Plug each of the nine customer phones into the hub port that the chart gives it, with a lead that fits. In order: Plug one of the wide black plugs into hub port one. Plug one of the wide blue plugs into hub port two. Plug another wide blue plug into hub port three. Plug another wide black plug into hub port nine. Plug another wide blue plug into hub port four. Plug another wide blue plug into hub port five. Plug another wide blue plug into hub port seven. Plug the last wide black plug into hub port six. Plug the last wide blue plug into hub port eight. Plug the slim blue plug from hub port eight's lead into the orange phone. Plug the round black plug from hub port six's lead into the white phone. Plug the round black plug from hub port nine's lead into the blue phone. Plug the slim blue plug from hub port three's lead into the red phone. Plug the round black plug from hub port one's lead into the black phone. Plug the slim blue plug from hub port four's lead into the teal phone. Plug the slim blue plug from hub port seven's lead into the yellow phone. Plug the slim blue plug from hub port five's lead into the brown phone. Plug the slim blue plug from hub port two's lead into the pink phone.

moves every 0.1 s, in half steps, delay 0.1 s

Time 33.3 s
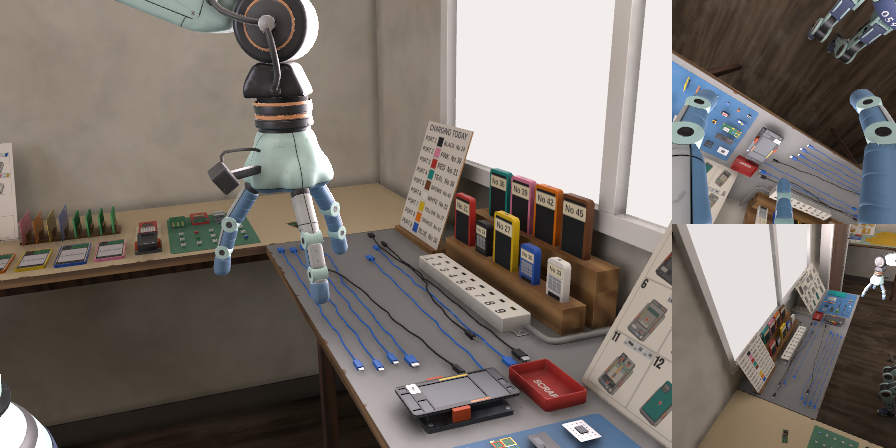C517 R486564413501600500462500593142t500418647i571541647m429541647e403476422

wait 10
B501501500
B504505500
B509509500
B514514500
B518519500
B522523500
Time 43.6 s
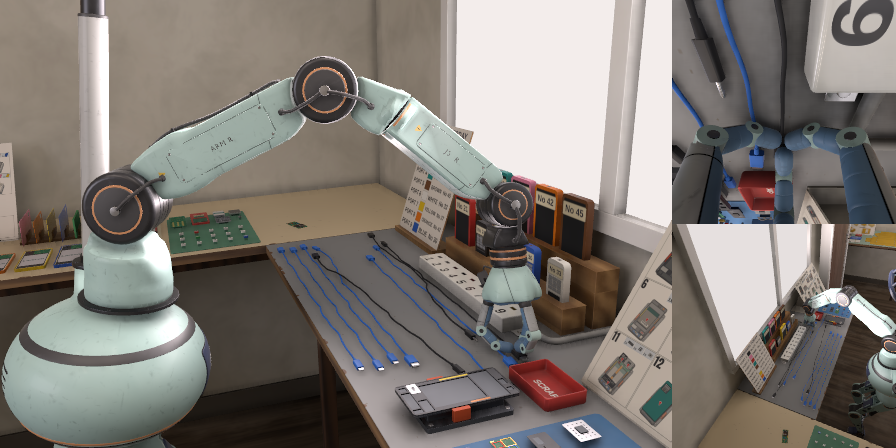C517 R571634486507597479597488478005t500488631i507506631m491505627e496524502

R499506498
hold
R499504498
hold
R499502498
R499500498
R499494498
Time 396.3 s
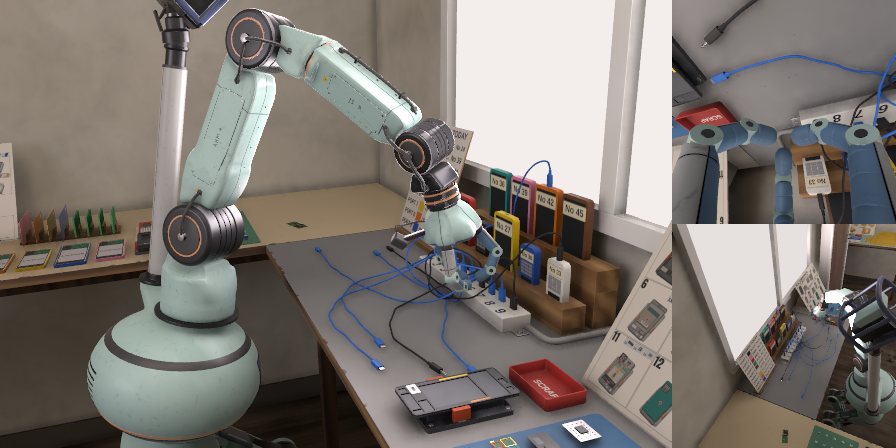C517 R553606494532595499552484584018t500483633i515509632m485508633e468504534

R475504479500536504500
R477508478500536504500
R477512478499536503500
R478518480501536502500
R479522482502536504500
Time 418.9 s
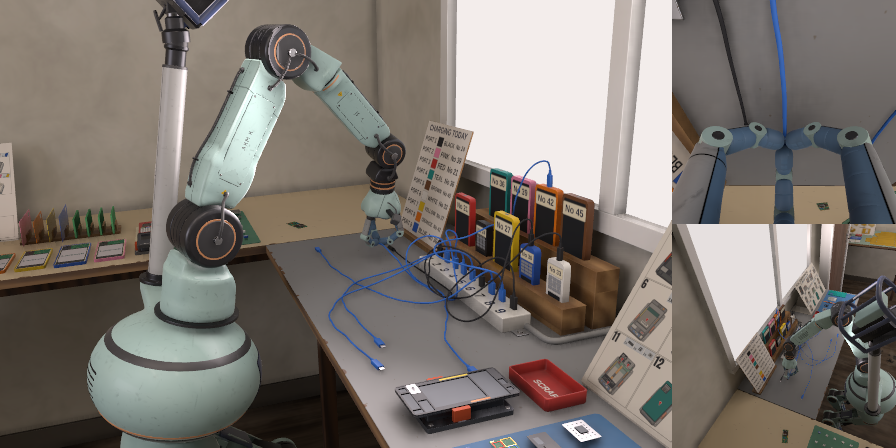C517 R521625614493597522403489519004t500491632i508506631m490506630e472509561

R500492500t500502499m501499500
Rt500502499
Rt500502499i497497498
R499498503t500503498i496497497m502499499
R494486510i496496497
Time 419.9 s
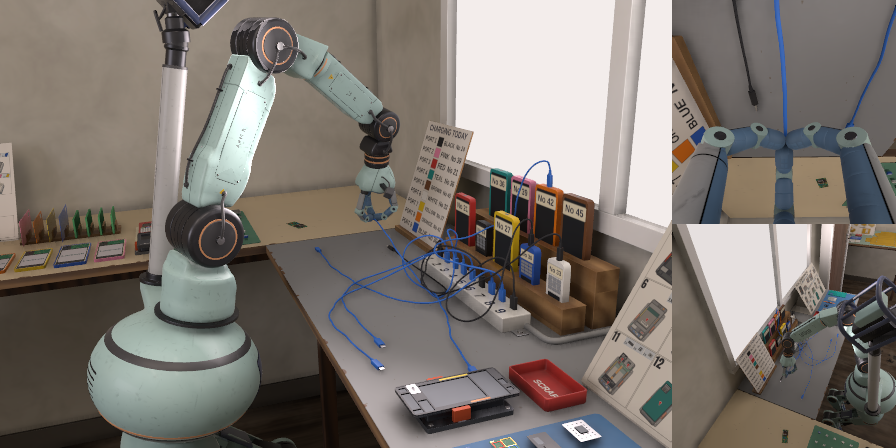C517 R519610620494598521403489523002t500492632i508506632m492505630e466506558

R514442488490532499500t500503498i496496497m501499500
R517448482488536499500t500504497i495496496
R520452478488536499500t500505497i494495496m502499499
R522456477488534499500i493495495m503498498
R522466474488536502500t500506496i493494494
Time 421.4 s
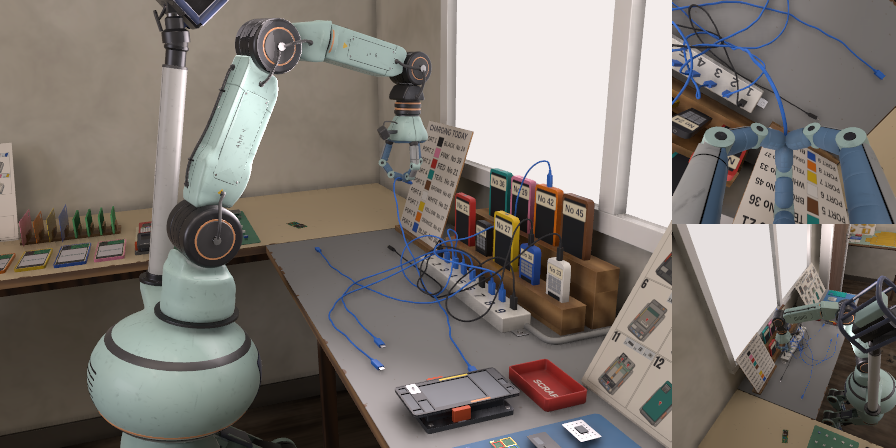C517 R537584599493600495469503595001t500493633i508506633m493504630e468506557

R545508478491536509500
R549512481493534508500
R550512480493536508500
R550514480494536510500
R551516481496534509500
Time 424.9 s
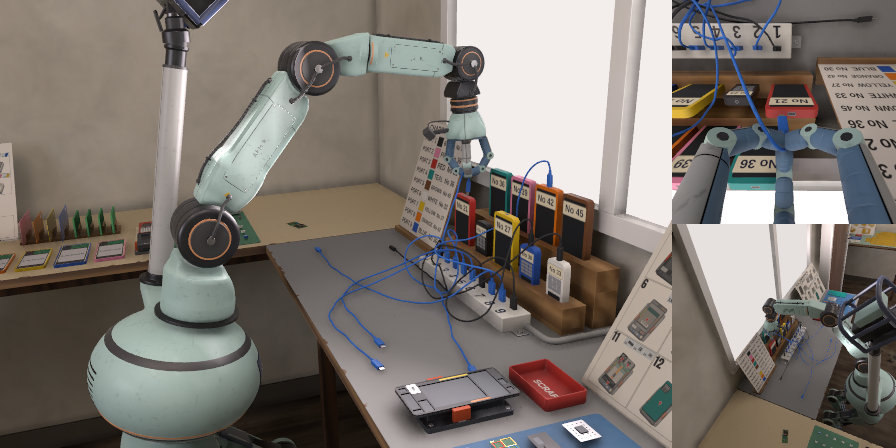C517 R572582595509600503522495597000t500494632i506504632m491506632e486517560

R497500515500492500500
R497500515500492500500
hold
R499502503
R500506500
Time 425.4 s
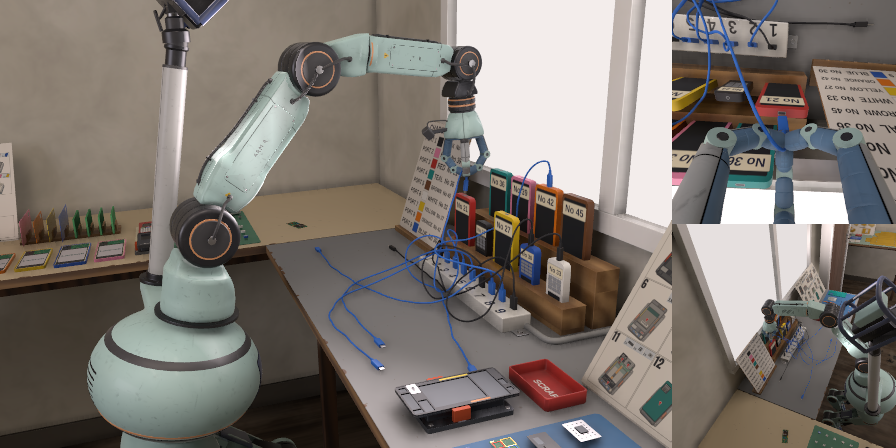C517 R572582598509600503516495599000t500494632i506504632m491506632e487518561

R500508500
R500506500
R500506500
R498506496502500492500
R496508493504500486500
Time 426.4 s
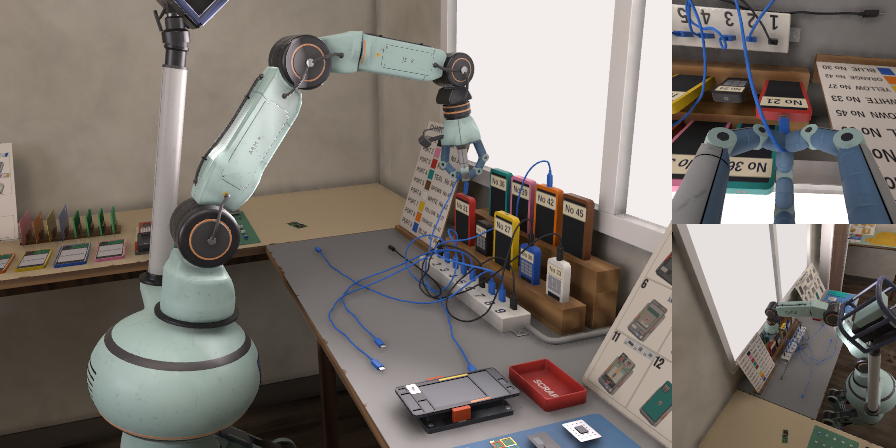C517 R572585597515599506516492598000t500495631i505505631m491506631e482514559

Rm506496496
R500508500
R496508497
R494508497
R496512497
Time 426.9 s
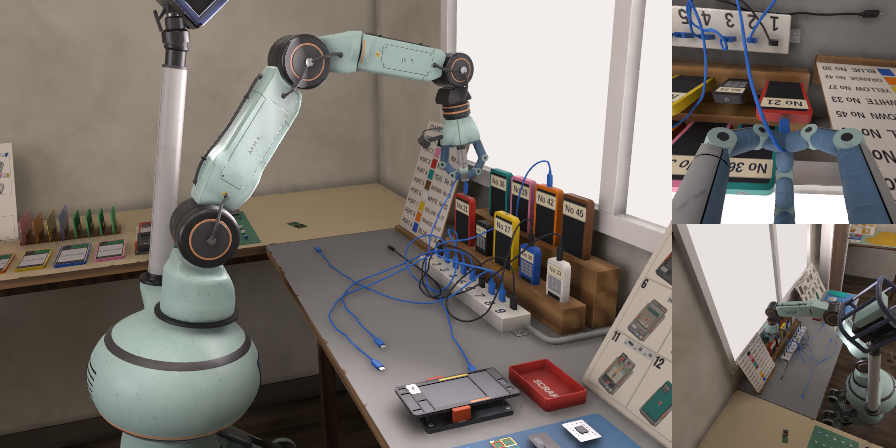C517 R571585597515599506516492598000t500495631i505505631m491506631e482514559

R500516500
R500520500
R500522500
hold
R503514501
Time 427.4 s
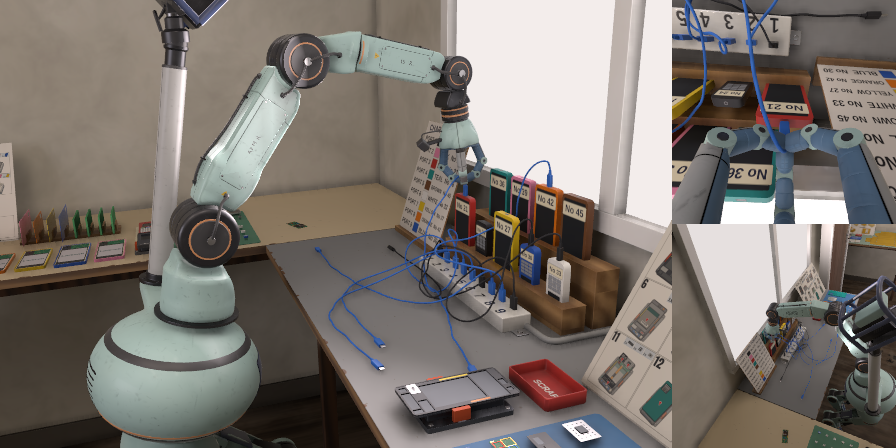C517 R570587597516599506516492598000t500495631i505505631m491506630e482514559

hold
hold
R501506502
R500502500
R502502499t500501499i498497498m503498499
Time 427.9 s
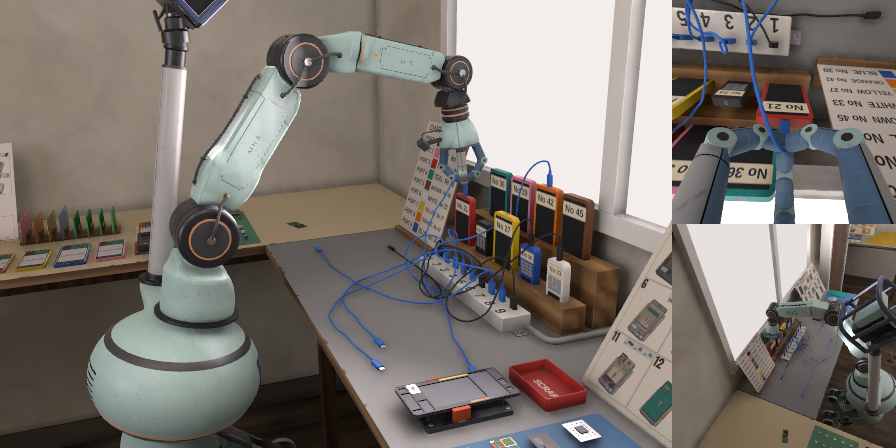C517 R571586597516599506516492598000t500495631i505505631m491506630e482514559

Rt500494501i504501501m498500501
Rt500489501i508503501m495502502
Rt500489502i509504502m494503503
Rt500494500m494503502
Rt500498500m497502501
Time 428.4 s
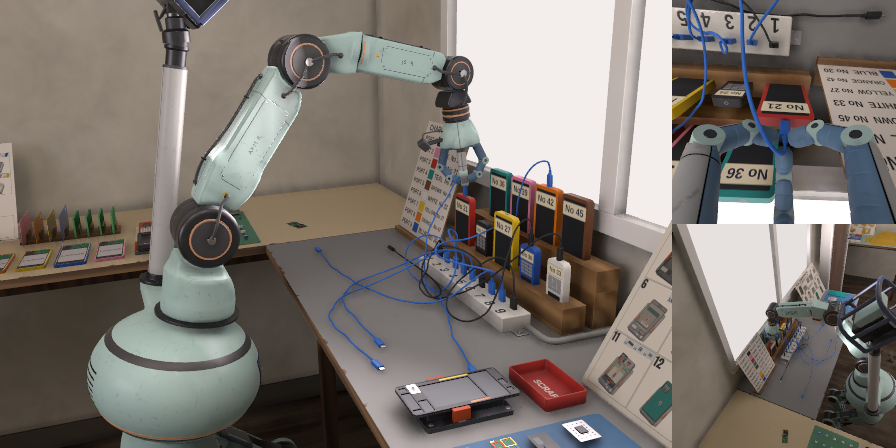C517 R571587596515599505516492598014t500484633i513507632m487507632e482514559

Ri501501500m499501500
Rm501500500
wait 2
R498484501
R496466500500498500500
R481450494500496500500
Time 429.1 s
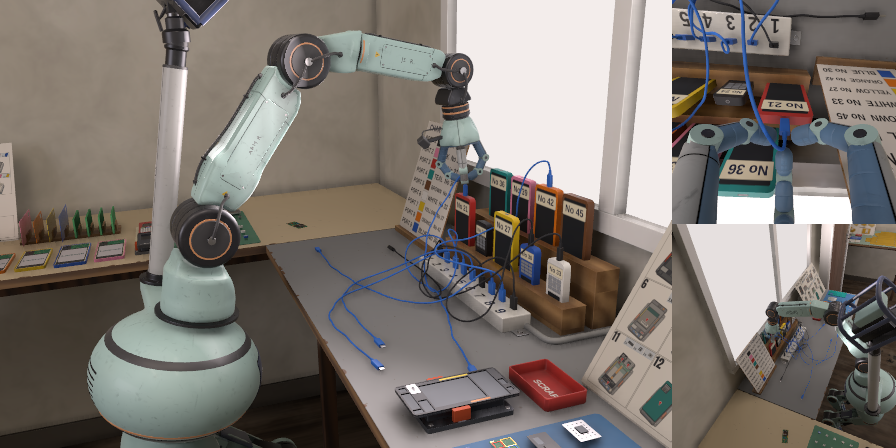C517 R570584596515599505516492598017t500483633i515508633m486508633e482514559

R465442489500492500500
R443452483500482500500
R427466478500474500500
R421480476502470499500
R420490477502466499500
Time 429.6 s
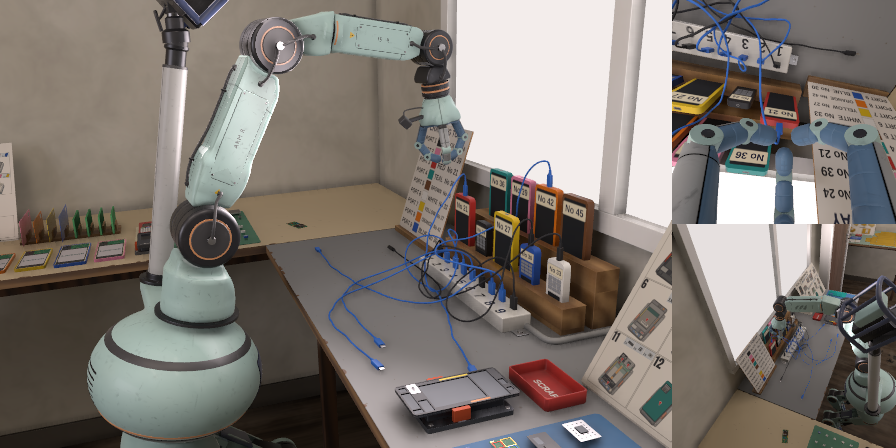C517 R556572592515599508500492600017t500483633i515508633m486508633e470506554

R424498477500464500500
R430502479501464502500
R441512487501464502500
R454524500500464500500
R470540516500464500500
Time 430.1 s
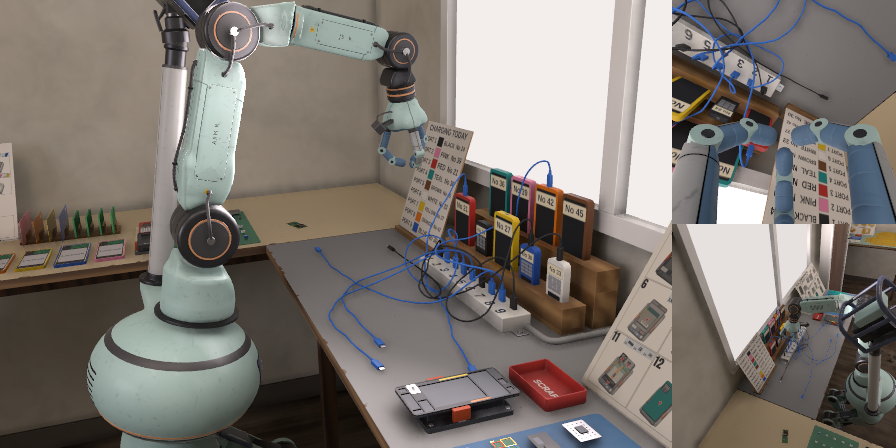C517 R538573587513598514466491594017t500483633i515508633m486508633e451499546

R483554527501462502500
R494560535503462501500
R498562538503464501500
R496564539503464501500
R498564538502464499500
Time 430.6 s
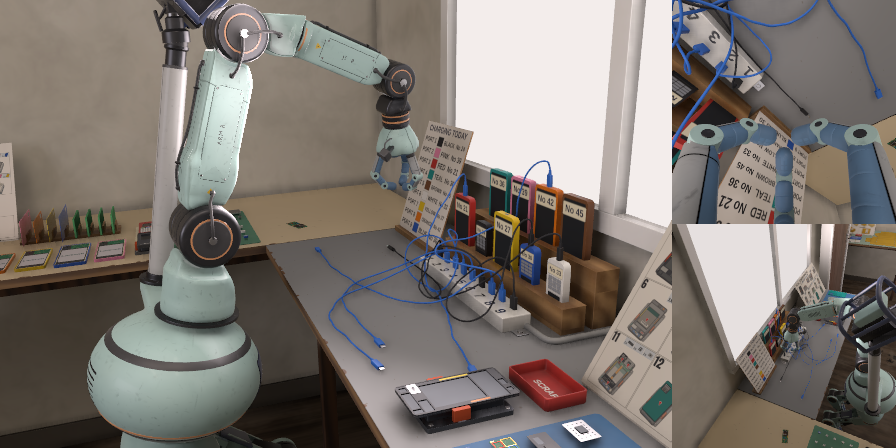C517 R534589596506598519436490576017t500483633i515508633m486508633e454500547

R496564539502464499500
R496562543503464501500
R497560545503464501500
R498558547502464499500
R496558548504464498500
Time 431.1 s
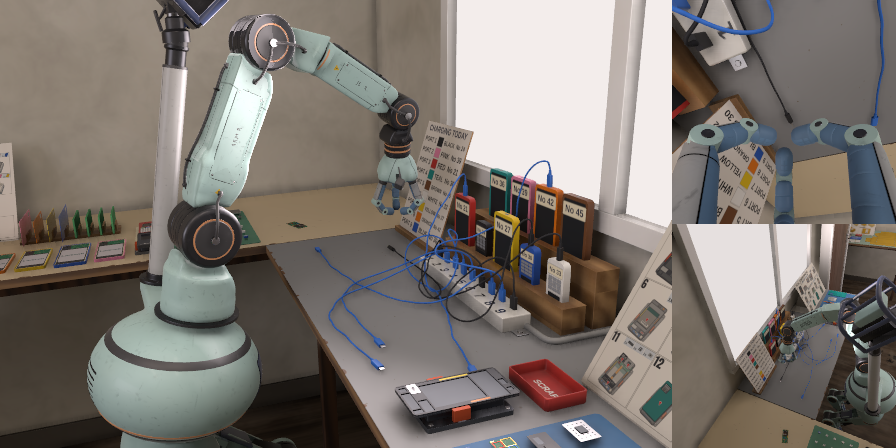C517 R532606608499598521413489549017t500483633i515508633m486508633e465505554

R496558548504464500500
R497558540503470501500
R497558533503476501500
R498546522502484499500
R499532510502492499500
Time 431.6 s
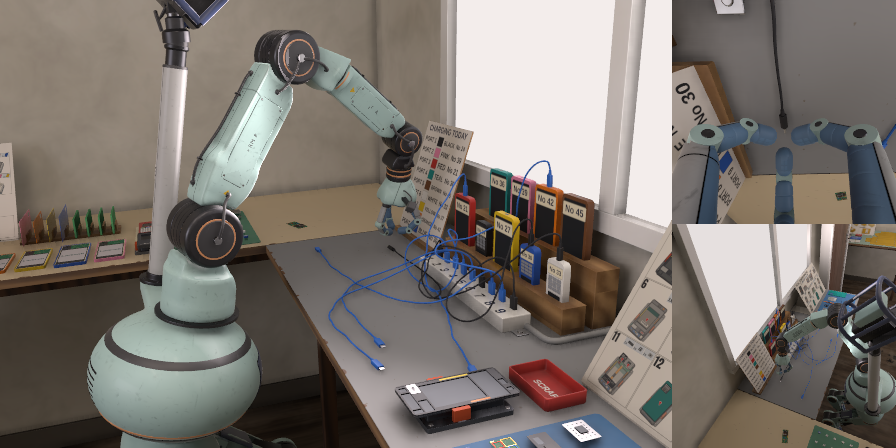C517 R531622619493597522403488522017t500483633i515508633m486508633e476512563

R499516503
R500506500500500500500
hold
hold
R500516504500492500500
R501532506500486500500
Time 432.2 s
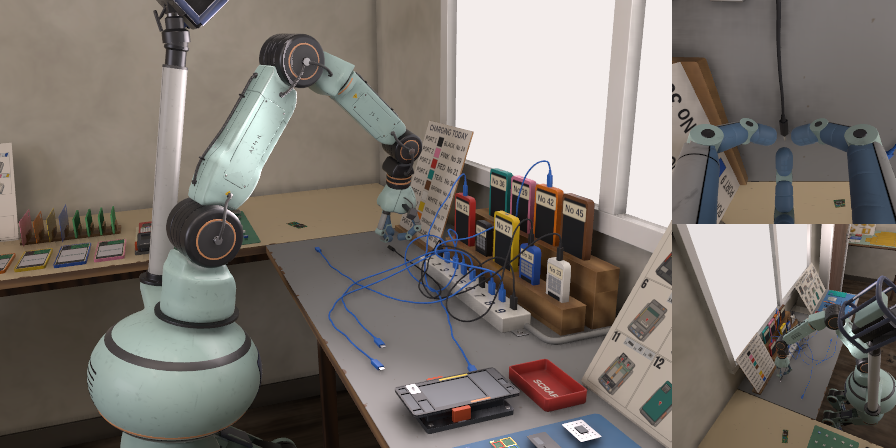C517 R531625620493597522403488520017t500483633i515508633m486508633e478514565

R501540506500490500500
R499540503500494500500
R498528501
R500518500
R501518497m499500503
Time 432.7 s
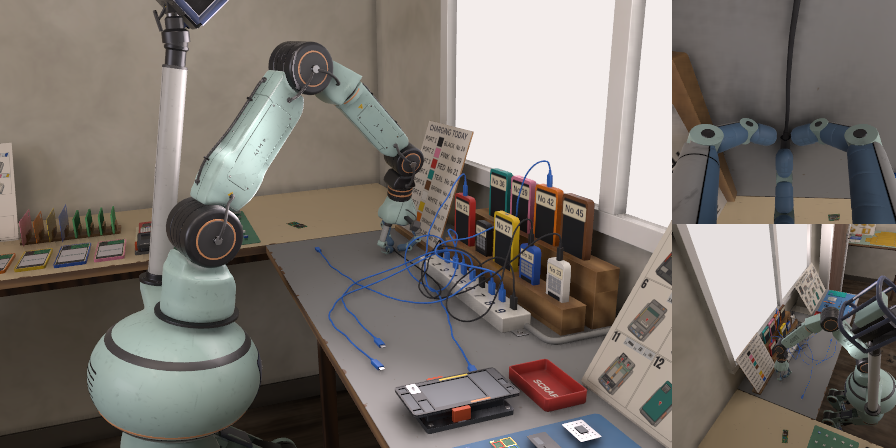C517 R531633621491597521401488512017t500483633i515508633m486508630e482517568

Rm499500505
Ri499499500m496501505
Rt500502499i497498498m500499503
Rt500504498i494496496m502498501
R499514498t500505497i494496495m504497500
R499514498i496497497
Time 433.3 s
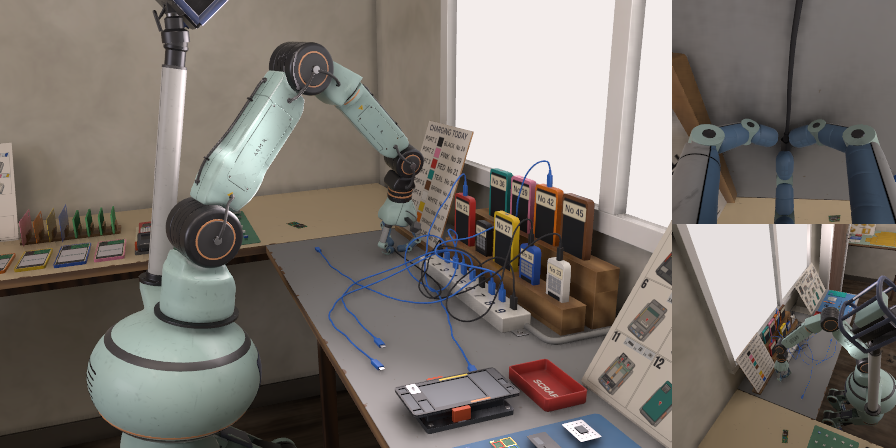C517 R531634621491597522401489512014t500485631i512507631m486509628e483518568

Rt500502499i496498498m503498502
R502512499
R502510499
Rt500501500i496498499m502499504
R502508499
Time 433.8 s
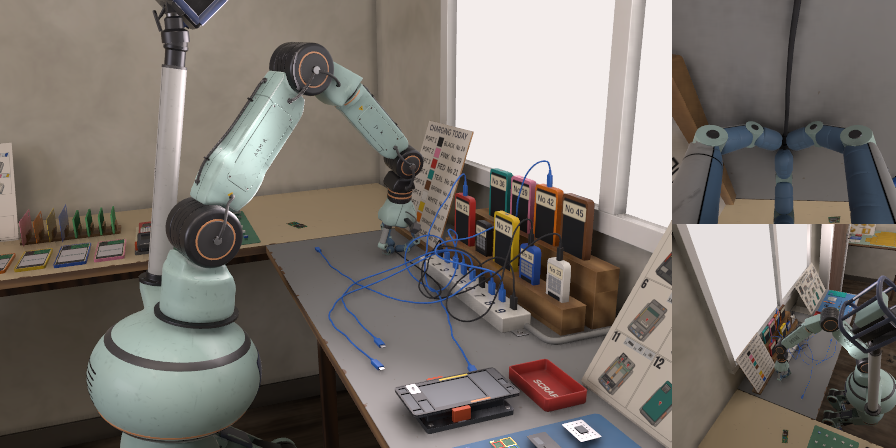C517 R531634621491597521401489512007t500489629i510506629m489506625e483518568

R500506500t500501500
Rt500502500i496497498m501500504
R500506500
Ri495497498m500500504
R500504500t500502499i495497497
R501498502t500503499
R501490502i495496496m500500503
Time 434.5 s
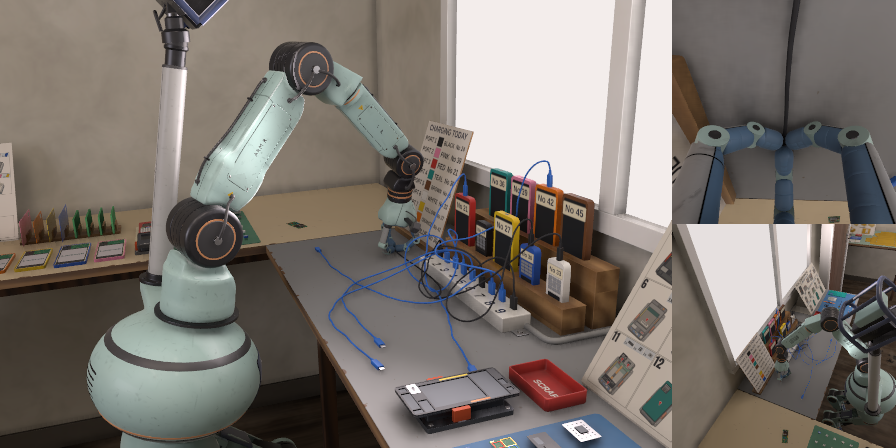C517 R531634621491597521401489512003t500490630i509505631m493504626e483518568

R500474500t500504498i494496496m501500502
R500460500t500502499i496497498m499501503
R500456500m500500502
R500462500
R500476500t500503499i496497497
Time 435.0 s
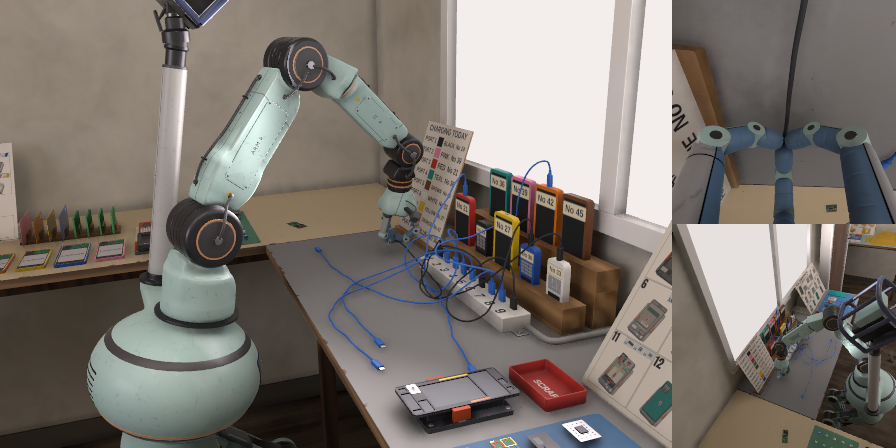C517 R531627621491597521401489512003t500490631i508505632m492504629e479515566

hold
hold
Rm501499500
R498498501
R491486505
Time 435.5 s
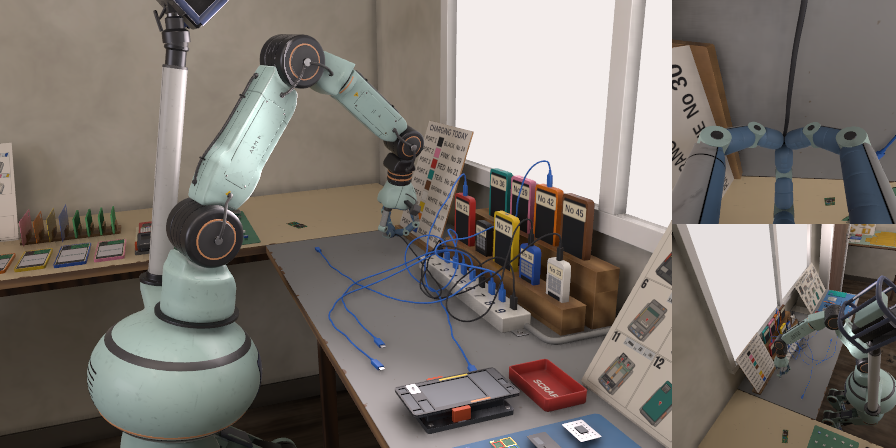C517 R531624621491597521401488512003t500490632i508505632m492504630e478514565

R481470510
R471448513
R467430511498504501500
R472424495496514500500
R485430476493524499500t500504498i495496496m502499499
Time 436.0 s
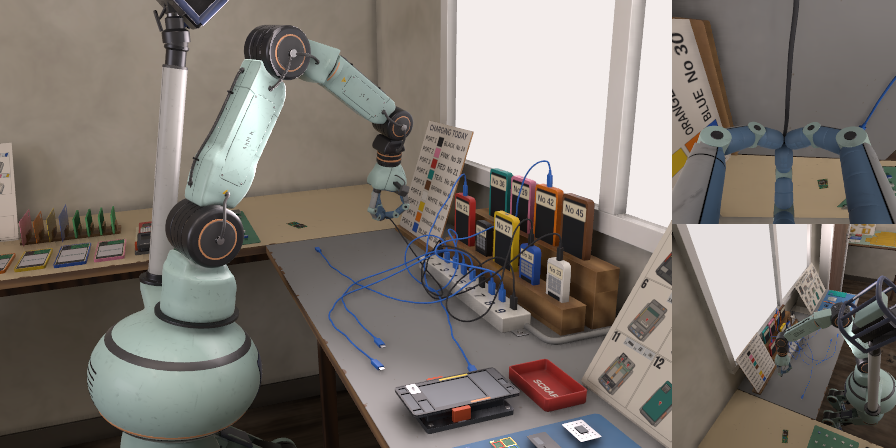C517 R525610623492598520402489515003t500490632i508505632m492504630e472509563

R492436464492530498500i494496496m503498499
R496440454490534499500t500505497i493495495m504498498
R500448450488534499500t500505497
R506456452488534499500
R510468451489536501500
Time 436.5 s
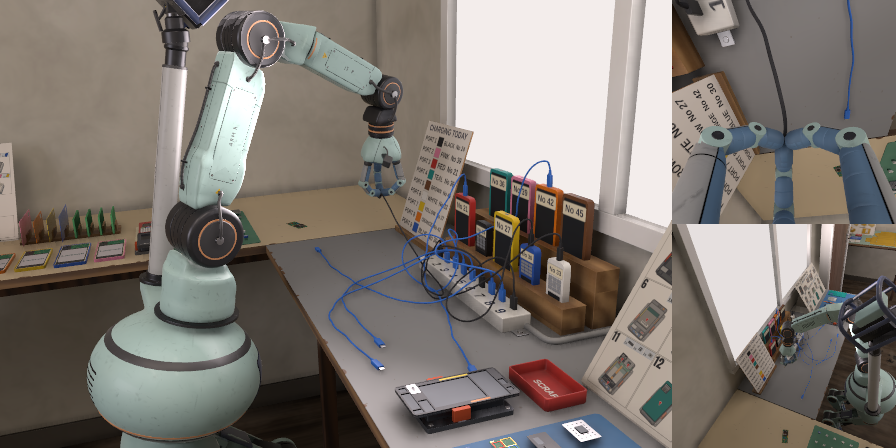C517 R524594612499599514411493544001t500491632i508506632m494504629e460503554

R515478451488536504500
R516480450488534504500
R517482452488534502500
R516480450488536502500t500504498i495496496m501500500
R516482450490534503500i494495496m501499500
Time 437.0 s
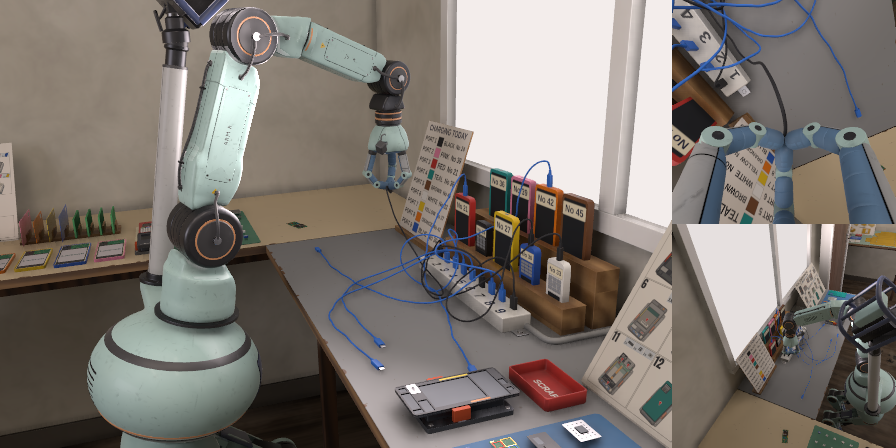C517 R528588598499600504431497572001t500491632i508506632m494504629e457501550

R516482450490534503500i495496496
R519484451488536504500i495495496
R523490454488536504500i494495495m502499499
R527496454489534506500i495495496
R530502454490534507500
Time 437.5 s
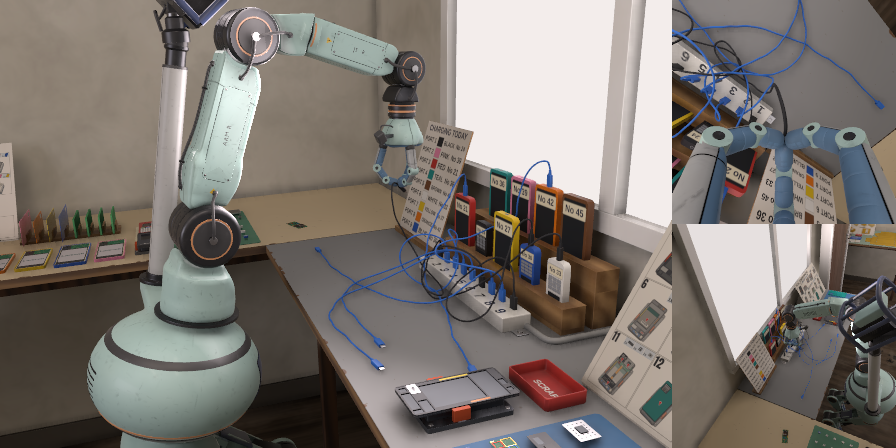C517 R533584584495600496459502591001t500491633i507506633m493504630e459502550

R533506455492534507500
R534506454492536507500
R535506456492536507500
R540512460493534508500
R546520468493532508500
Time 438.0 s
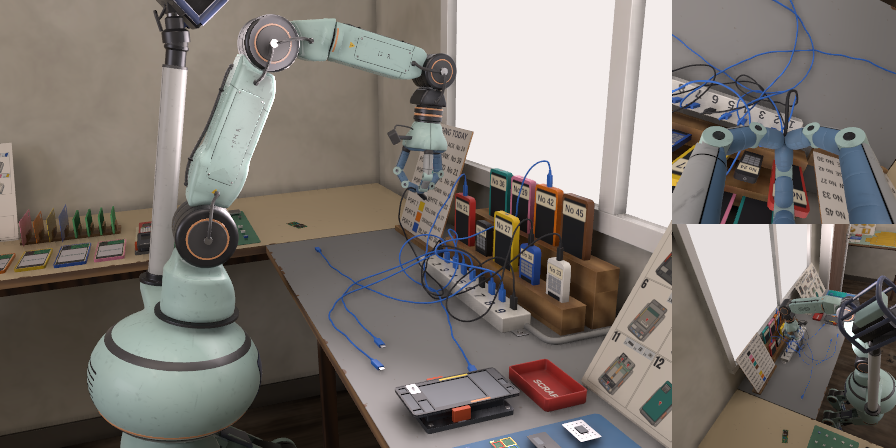C517 R542585571486599492492507599001t500491633i507506633m494504630e468505551

R560532481493532508500
R572542495495530507500
R573550504497526506500
R563550507496520505500t500505497i493495495
R547546507t500506496i493494494m503498498
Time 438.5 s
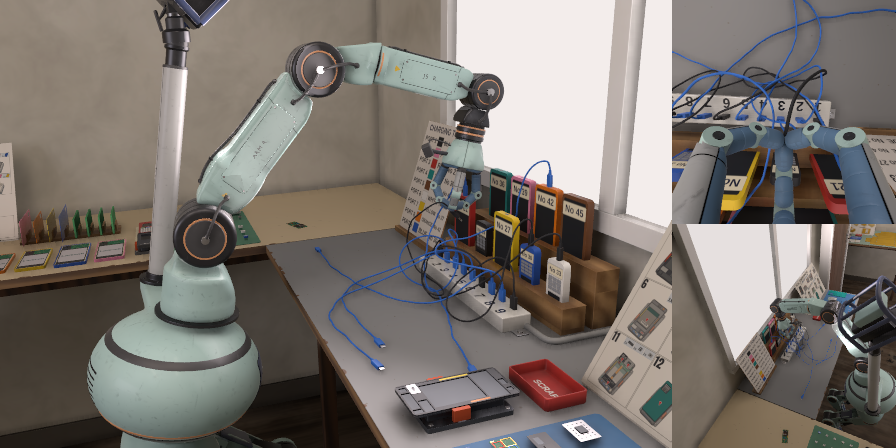C517 R560596568475597493519512598001t500491633i507506633m494504630e489518554

R532540508500502500500i492494494m504498498
R524524507502502495500t500505497i493494495m503498499
R522508506503500489500t500504497i494495495m502499499
R519492506505500484500
R519484506506500478500t500505497i494495495
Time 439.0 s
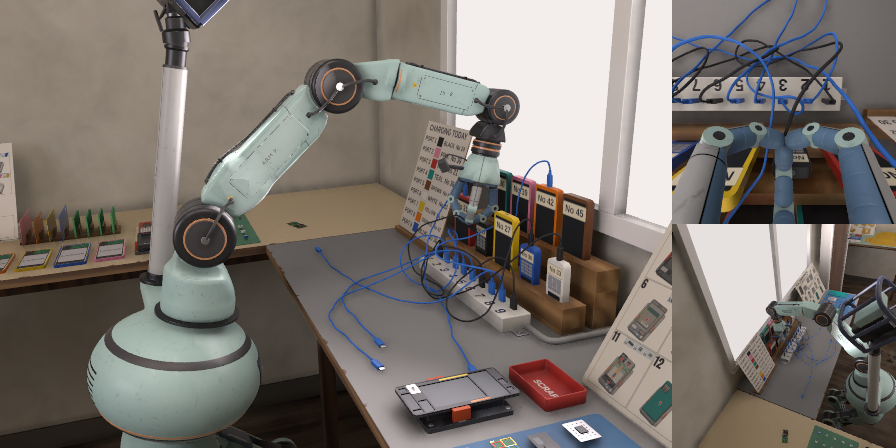C517 R568602570479598494522511597001t500491633i507506633m494504630e498526555

R519484506508500473500
R519488506509500470500
R517490507509500470500t500504497i495495496m501499499
R516494505510498467500t500503498i496496497m501500500
R516496505509498466500
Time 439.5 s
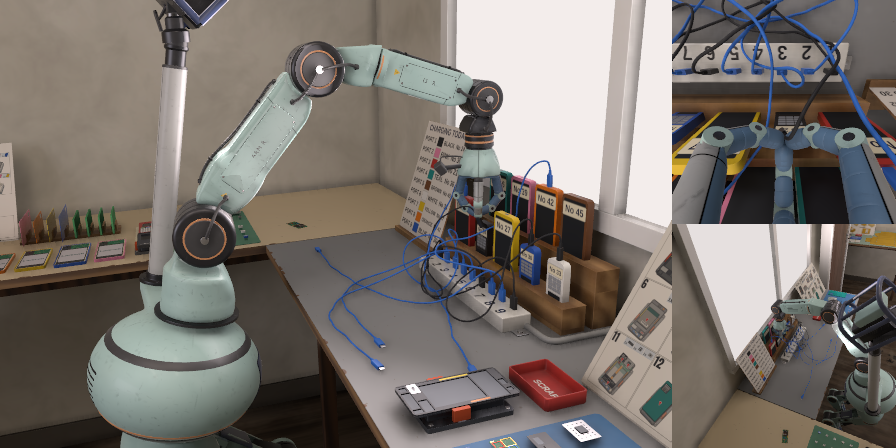C517 R574599572505600502523497597001t500491633i507506634m493504630e489518553

R516496505510500467500t500504498
R516498505510500472500m501500500
R515498503507500476500
R508498502503500485500
R500498500
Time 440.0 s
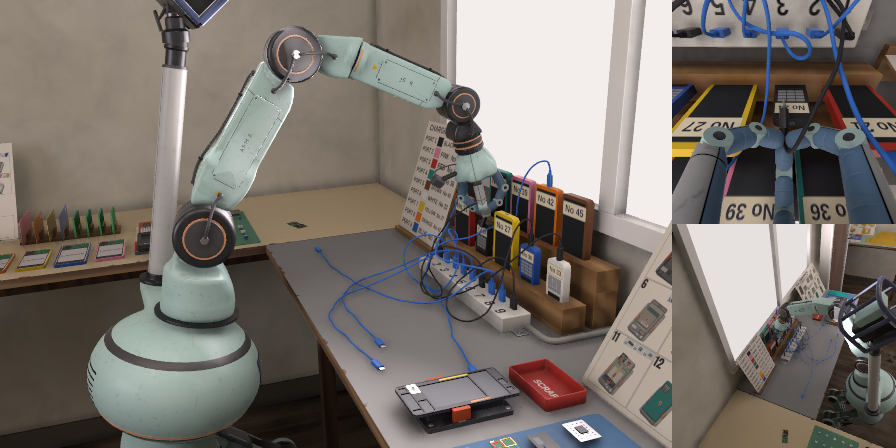C517 R579598574531595509520484597002t500491633i507507634m492505632e479511551

R492492498501500502500
R486484496499500507500
R489474497497500511500
R500468500496500514500i495495496m502499498
R508474502495500512500i496496497
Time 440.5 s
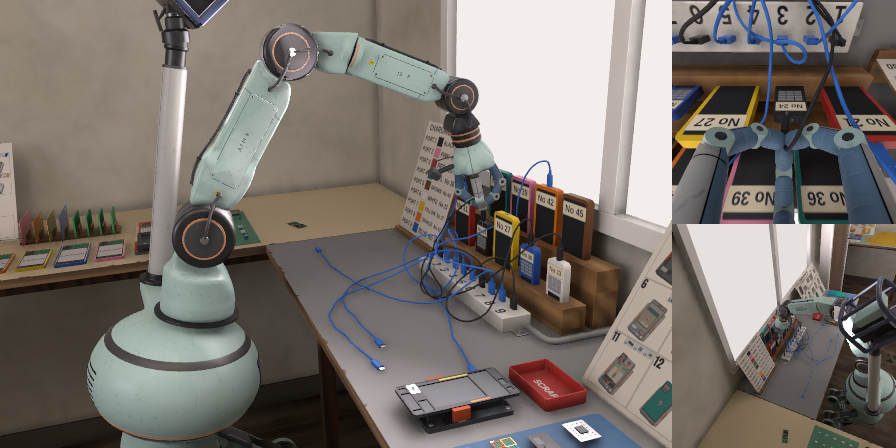C517 R577593573526596508521486597000t500493633i507506633m493504632e478510551

R508486502496500509500t500503498i495495496m503499498
R505492502498500505500i496496497m502499499
hold
hold
hold
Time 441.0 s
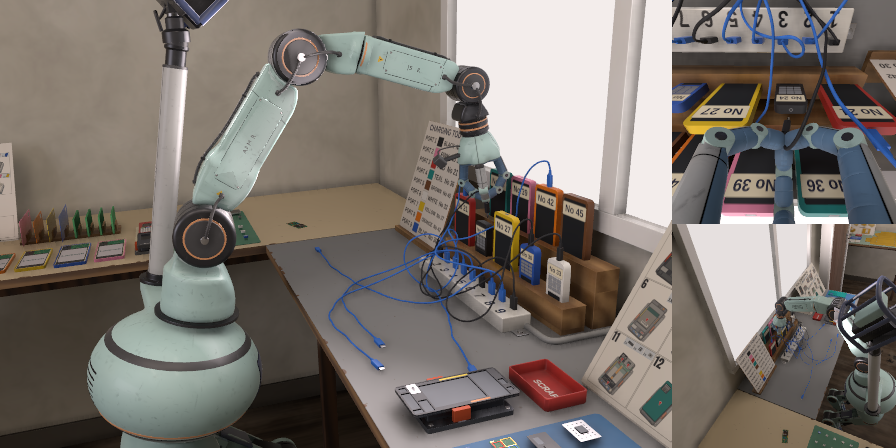C517 R578590573521598506521489597000t500493633i506505633m493504632e481512551

hold
hold
R499500498501490502500
R496498497501480502500
R495498496500472500500
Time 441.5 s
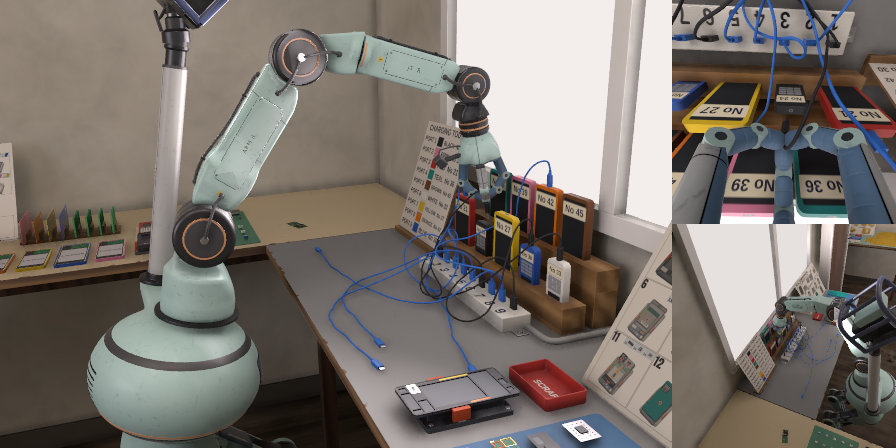C517 R578590573520598508516489598000t500493633i506505633m493504632e482512551

R494498494500468500500
R496498493500470500500
R497498495500476500500
R499498498500486500500
hold
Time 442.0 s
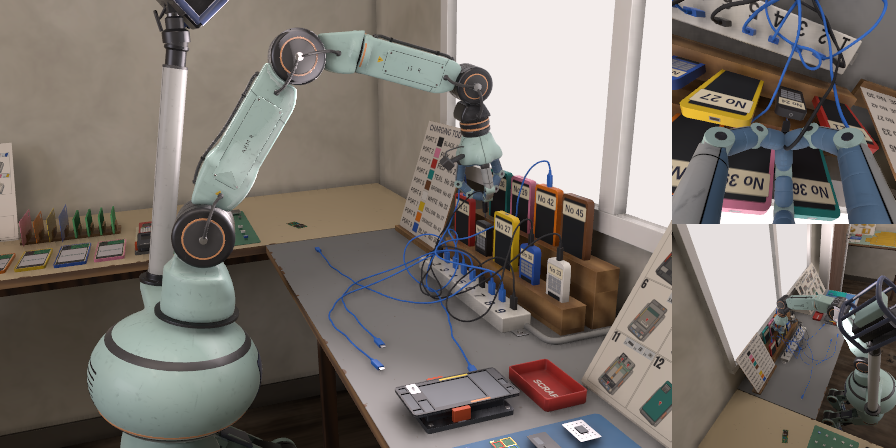C517 R577590572518598512491489599000t500493633i506505633m493504632e481512550

R500500500
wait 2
R498506505
R498512508
R498512505
R499508503
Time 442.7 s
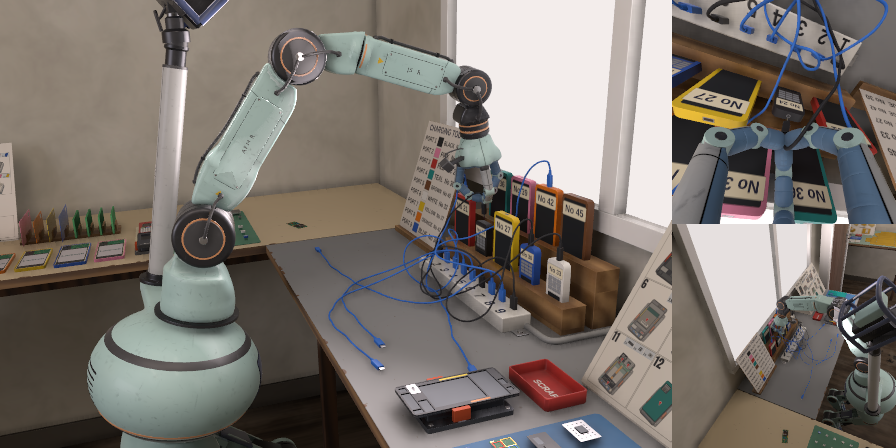C517 R576591573518598512490489599000t500493633i506505633m493504632e481512550

R500506500
R500506500
R500506500
R500506500
R502504504501500497500
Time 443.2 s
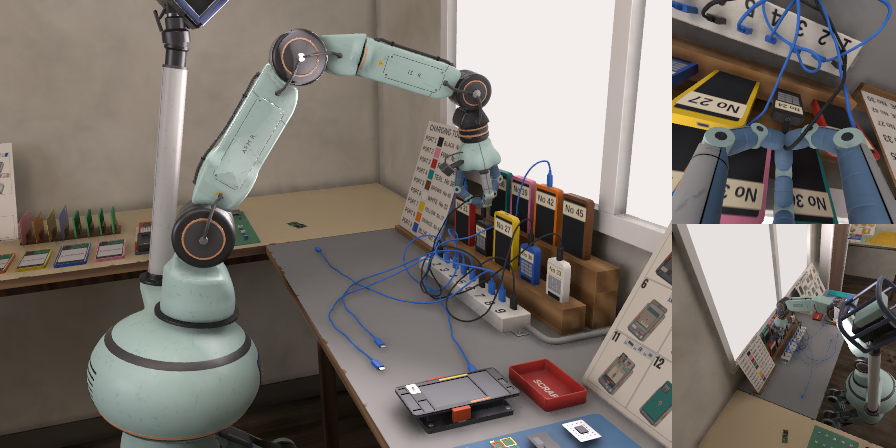C517 R576593573517598512490489599000t500493633i506505633m493504632e482512550

R504502507502500495500
R504502507502500495500
R504502507503500494500
R504504507502500492500i495496496m503499498
R504504507501500493500t500504498i494495496m503498498
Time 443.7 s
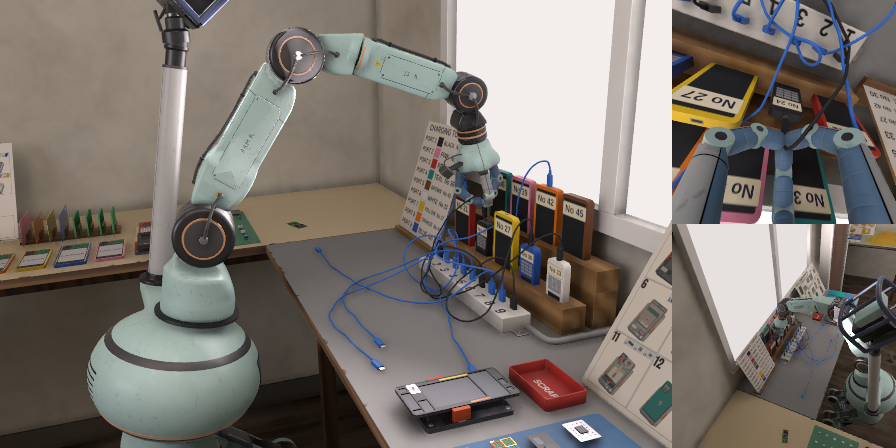C517 R577593575523596514490488599000t500493632i506505633m493504631e481511550

R503504505t500505497i494495495m504498497
R502506504i493494495m505497497
Ri492494494m506497496
hold
hold
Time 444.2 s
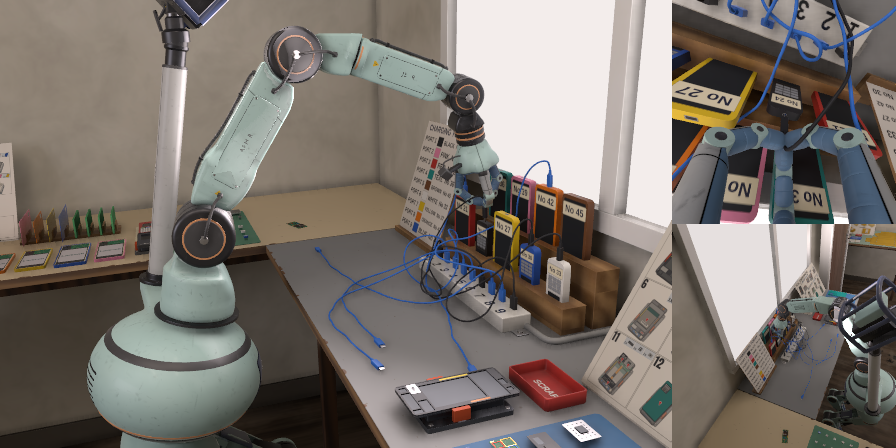C517 R578594576525596514490488599000t500493632i506505633m493504631e480511551

R503510501
R503514501
R503516501m505497496
R500516500
R500520500
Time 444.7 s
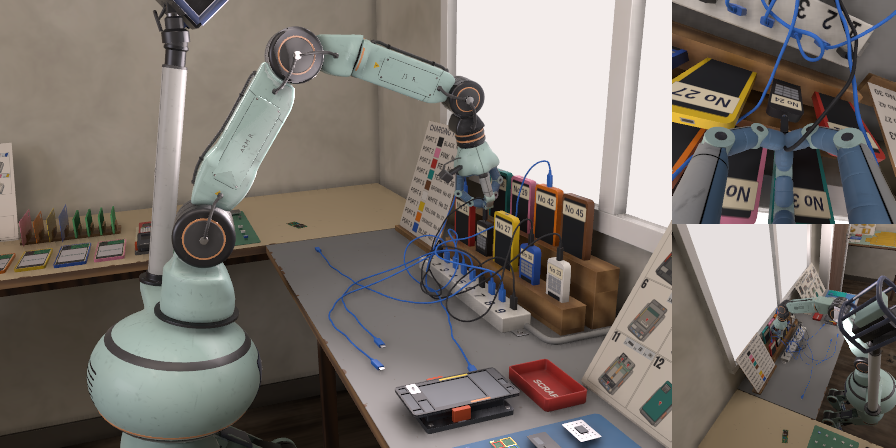C517 R578595576525596514490488599000t500493632i506505633m493504631e480511551

R503522501t500505497
R503524501
R503524501
hold
hold
